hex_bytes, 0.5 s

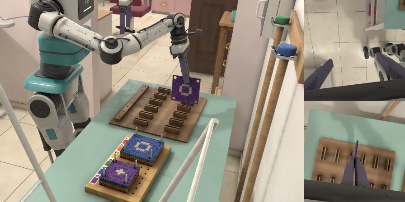R 186 607 1319, 27 96 -12, -30 -3 -95, 5. L -118 554 1850, 0 100 0, -17 0 -99, 128. Base. Camera 775, 3 48 88, 100 -6 0

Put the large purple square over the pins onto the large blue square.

75AB1773B644A55539FF6800800800800800800000800800800
